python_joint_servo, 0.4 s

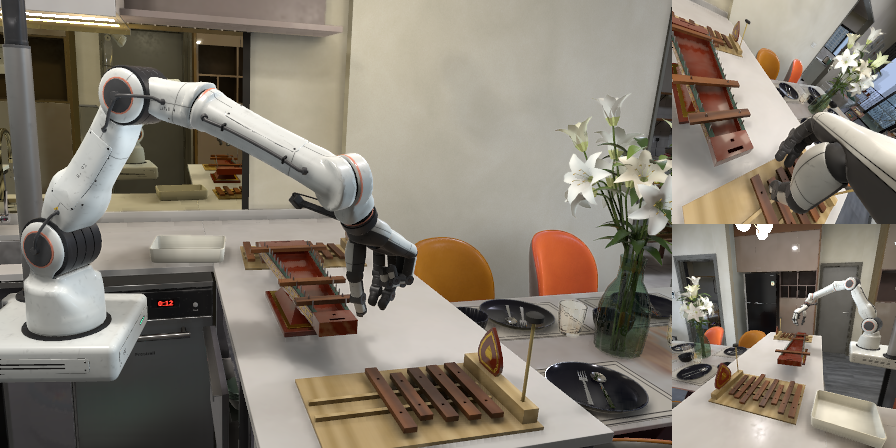R joints 25 26 86 22 72 -108, 675 -136 184, 1 2 -100, 71 70 2, 34, tips 21 39 177, 33 94 178, 9 94 178, -14 57 94, -30 55 84. Torso joints 585. Base. Camera 476 -1143 589, 12 96 -24, 99 -11 5
arm.servo_j([0.438, 0.460, 1.493, 0.379, 1.250, -1.885])
arm.gripper.move(0.034)
arm.move_thumb(0.021, 0.039, 0.177)
arm.move_index(0.033, 0.094, 0.178)
arm.move_middle(0.009, 0.094, 0.178)
arm.move_ring(-0.014, 0.057, 0.094)
arm.move_little(-0.030, 0.055, 0.084)
torso.move(0.585)
base.move(0.000, 0.000, 0.000)

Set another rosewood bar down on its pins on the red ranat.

arm.servo_j([0.486, 0.489, 1.549, 0.500, 0.972, -1.670])
arm.move_little(-0.030, 0.055, 0.085)
